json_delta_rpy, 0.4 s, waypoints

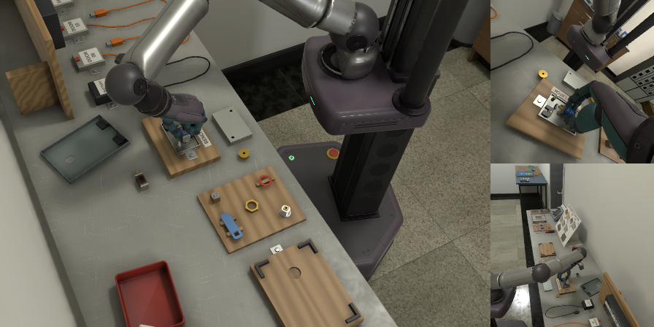R 478 184 47, 0 0 -100, -95 -32 0, 13, tips 16 32 124, 24 60 125, 7 60 125, -10 43 56, -22 42 51. Base. Camera 526 983 1013, -14 -58 -80, -99 16 6

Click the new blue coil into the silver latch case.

{"arm": {"position": {"x": 0.2, "y": -0.1, "z": -5.4}, "rotation": {"roll": 0.1, "pitch": -0.1, "yaw": -0.5}, "grip": 0.01, "thumb": {"thumb_x": 2.0, "thumb_y": 22.0, "thumb_z": -9.0}, "index": {"index_x": -2.0, "index_y": -11.0, "index_z": -4.0}, "middle": {"middle_x": -1.0, "middle_y": -10.0, "middle_z": -5.0}, "ring": {"ring_x": -0.3, "ring_y": -0.6, "ring_z": 0.1}, "little": {"little_x": 0.4, "little_y": 0.0, "little_z": 0.0}}, "base": {"forward": 0.2, "left": -0.7, "turn_left": 0.0}}
